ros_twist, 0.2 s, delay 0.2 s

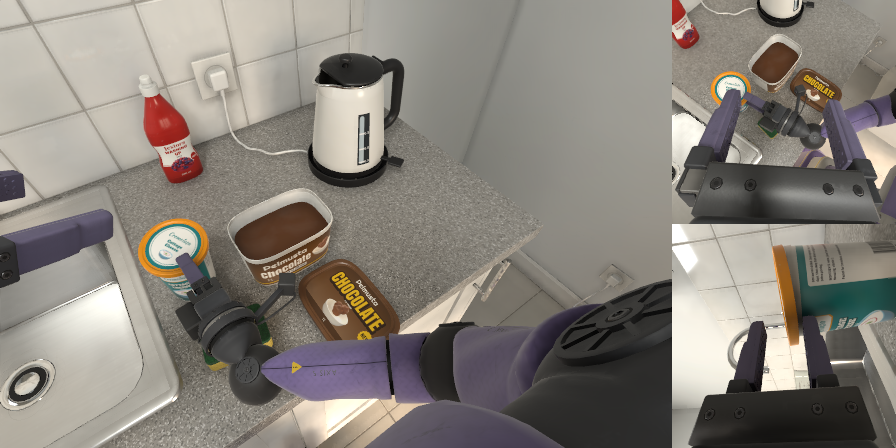R 421 -27 114, 100 9 0, 0 0 -100, 30. L 311 23 373, 46 -74 -50, -86 -52 -2, 68. Camera 87 -42 535, 53 -36 -77, -56 -83 0

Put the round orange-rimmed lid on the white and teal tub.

right_twist: {linear: {x: 0.003, y: -0.001, z: 0.048}, angular: {x: 0.00, y: 0.00, z: 0.00}}
right_gripper: {position: 0.030}
left_twist: {linear: {x: -0.003, y: -0.001, z: 0.001}, angular: {x: 0.00, y: 0.00, z: 0.00}}
left_gripper: {position: 0.068}
